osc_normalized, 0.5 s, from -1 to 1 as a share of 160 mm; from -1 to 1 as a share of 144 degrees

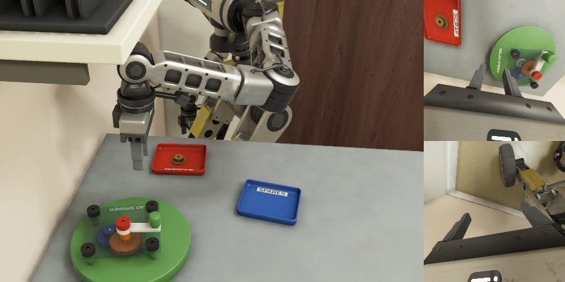R 42 -272 459, 0 0 -100, 0 100 0, 110. L 463 438 987, 3 -1 -100, 49 87 1, 38. Base. Camera 660 1136 1532, -37 -73 -58, -89 45 0

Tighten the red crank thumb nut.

[0.000, 0.000, 0.000, 0.000, 0.000, 0.000, -1.00, -0.102, -0.131, 0.000, 0.003, 0.010, -0.039, 0.31, 0.000, 0.000, 0.000]
